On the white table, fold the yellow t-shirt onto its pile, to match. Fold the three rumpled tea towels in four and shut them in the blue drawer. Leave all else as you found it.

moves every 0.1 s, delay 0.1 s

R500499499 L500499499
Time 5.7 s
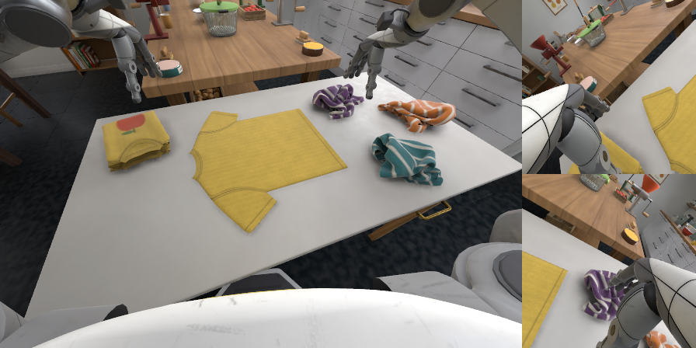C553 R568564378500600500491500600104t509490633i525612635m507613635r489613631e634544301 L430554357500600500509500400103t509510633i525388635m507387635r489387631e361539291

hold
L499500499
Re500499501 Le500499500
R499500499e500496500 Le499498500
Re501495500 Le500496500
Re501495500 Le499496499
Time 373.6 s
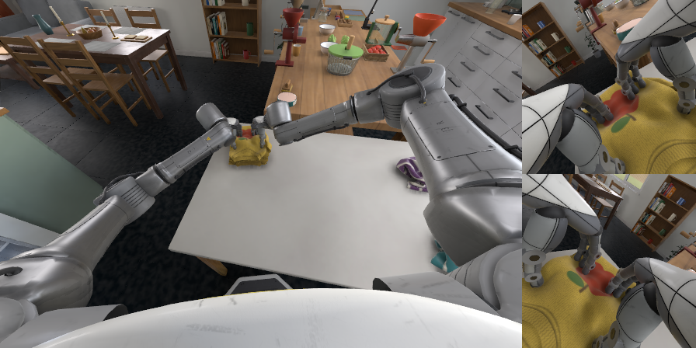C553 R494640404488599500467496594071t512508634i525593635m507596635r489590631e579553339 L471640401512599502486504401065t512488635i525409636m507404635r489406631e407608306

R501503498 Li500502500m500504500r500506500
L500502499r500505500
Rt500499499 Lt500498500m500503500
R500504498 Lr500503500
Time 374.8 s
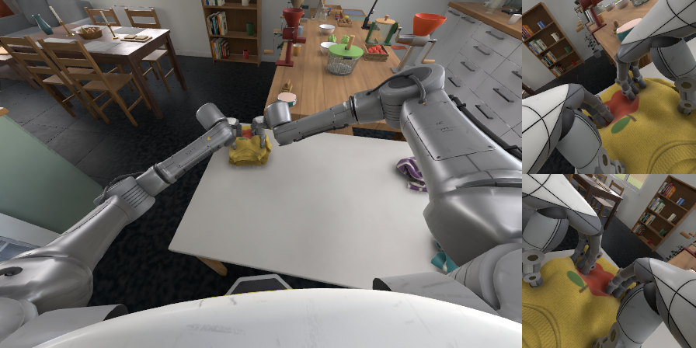C553 R494640404488599500467496594071t512507634i525593635m507595635r489588631e579553339 L471640401512599502486504401063t512489634i524411636m507409635r489415632e407608306

R501487497t500502500i500498500m500496500 L500486497t500498500
R503480495t500508500i500495500m500495500 L500479495501501500500t500492500i500504500m500503500
R504475493t501516500i500490500m500494500r500498500 L500475493t501485499i500508499m500505499r500501500
R506475491500499499500t501523498i499486499m500492499r500497500 L499476490500500501500t500501500i500499500m500501500r500495500
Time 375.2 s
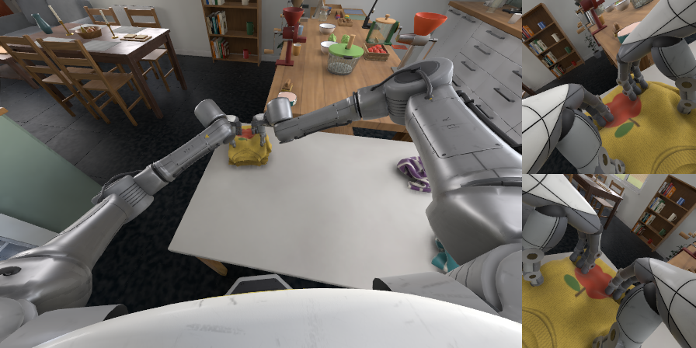C553 R495636402488599500467496594065t512510634i525590635m507592635r489587631e581550337 L471635400512599503486504401059t512487634i525412636m507411636r489415632e406607306

R508478488500499498500t500498500i500501500m500499500r500503500e504478498 L498479488499500502500t499505500i500497500m500499500
R506486491500500498500e501485499 L498486490499500502500
R503495496i501508501
hold
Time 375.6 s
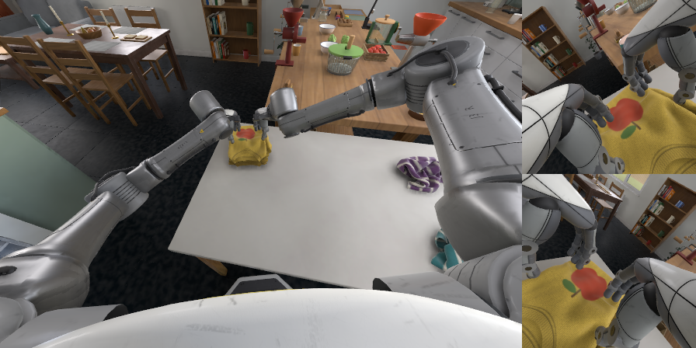C553 R498627399490599500466496594056t513515634i524587635m507588635r489589631e585542337 L470627396510600503486504401058t513486634i525412635m507412635r489411632e404604307

R500500499
hold
hold
R506496492t501504500i500497499m500497500r500497500 L497496491500501500500t501496500i500503500m500503500r500503500
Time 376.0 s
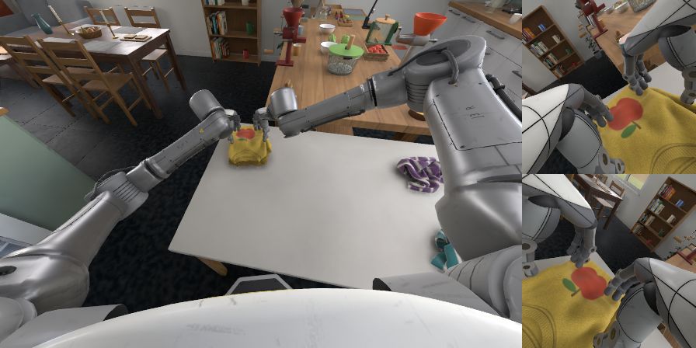C553 R498627399490600500466497594059t512513634i525588636m507589635r489589631e585542336 L470627396510600502486503401058t512487634i525412635m507412635r489411632e404604307

R512493485500499499500t501506500i500493499m500493500r500493500 L493493484500502501500t501494500i500505500m500505500r500507500
R517491478500497499500i500495500m500495500r500495500 L489490476500502501500m500505500r500505500
R521489473500497498500t501504500i500496500m500495500r500495500 L486488470500503502500t501496500i500505500m500505500r500505500
R524488471500497498500t501503500i500496500m500496500r500495500 L485488468499504502500t501496500i500505500m500505500r500505500
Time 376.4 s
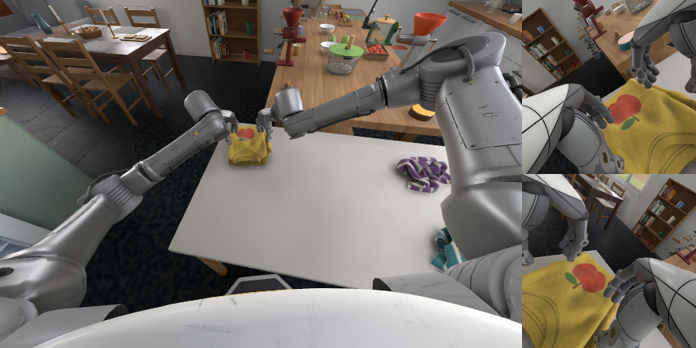C553 R502625393491600500464497593049t513518634i525583635m507583635r489584631e591540334 L467625390509600502484504401049t513482634i525416635m507416635r489416632e399605304

R524488471500497498500t500503500i500496500e525484486 L486488468499504502500
R524488471499497498500t500499500i500501500m500501500 L485489468499504502500m500501500
R523487471499497498500t500505500i500498500m500499500 L485488468499504502500t500492499i500505499m500503499
R524488470499497498500t500500501i500499500 L485488468499504501500t500499500i500501500m500501500
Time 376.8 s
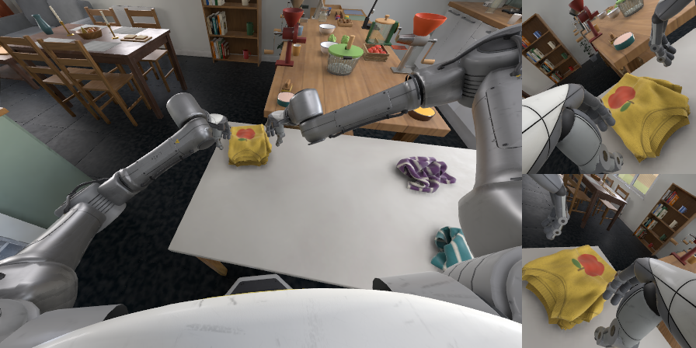C553 R514619380494600501460497592044t514520634i525580635m507580635r489579631e605533326 L460619375506600502477503403041t514478634i525421635m507421635r489421632e387605296

R524488470499497498500t500501500i500499500m500499500 L485488468499503502500t500495499i500504499m500502499
R524488471500497498500t500509499i499495500m500497500 L486488468499503502500t499503501i500498501m500499501
R524488471500497498500t500501500i500500501m500500501e522486479 L486487468499504502500i500498500
R524488471499497498500i500501500 L485488468499504502500
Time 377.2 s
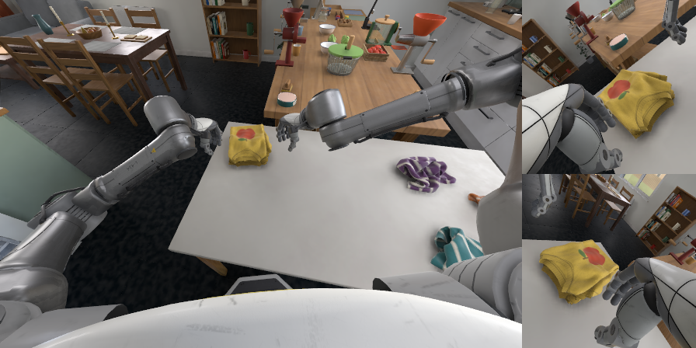C553 R524614368496600501456497590035t515526634i524577635m507578635r489579631e616528317 L454614362503600502472503404036t514475634i525423635m507422635r489421632e379603290

R523488471499497498500m500501500 L485488469499504502500t500501500
R521489473499497498500i500501500 L486489471498503502500
R519490476499497498500 L488490474498503501500
R515492482 L491492480499503501500
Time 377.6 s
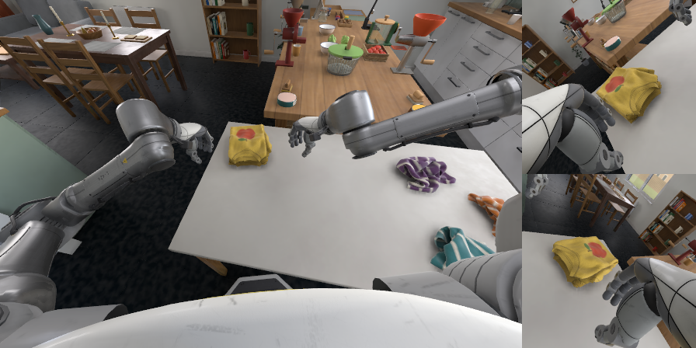C553 R534610357499600501452499588040t514523634i525579635m507579635r489579631e625524306 L448610350501600501467501406039t514477634i525421635m507421636r489421632e371600283

R511494487500499499500 L493494485
R505497492 L496497492
hold
R500500499
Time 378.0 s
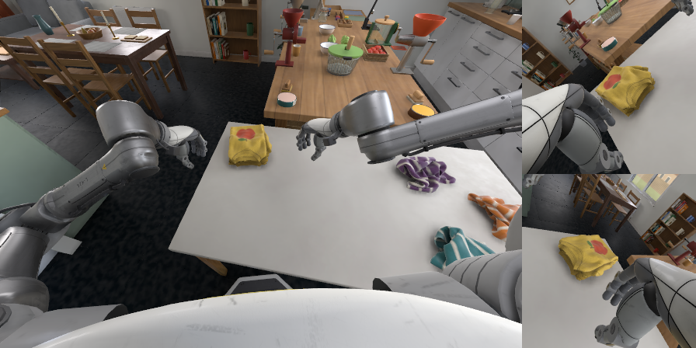C553 R537608352500600501451499587040t514523634i525579636m507579635r489579631e628523303 L445608345500600501465501406039t514477634i525421635m507421636r489421632e369599281

hold
hold
B498496499
R500499499 B495489497
